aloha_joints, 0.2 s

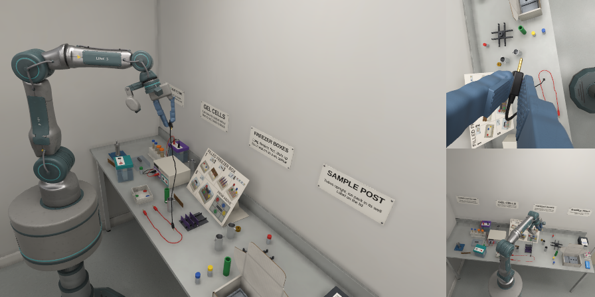R joints 28 -5 95 -12 68 -88, 427 -262 1494, 24 -35 -91, -84 39 -37, 11. Torso joints 348. Base. Camera -20 -1203 1920, 55 70 -45, 81 -58 8
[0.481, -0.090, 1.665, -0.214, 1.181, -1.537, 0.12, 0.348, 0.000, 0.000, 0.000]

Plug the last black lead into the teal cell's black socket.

[0.497, -0.119, 1.592, -0.210, 1.160, -1.571, 0.00, 0.348, 0.000, 0.000, 0.000]
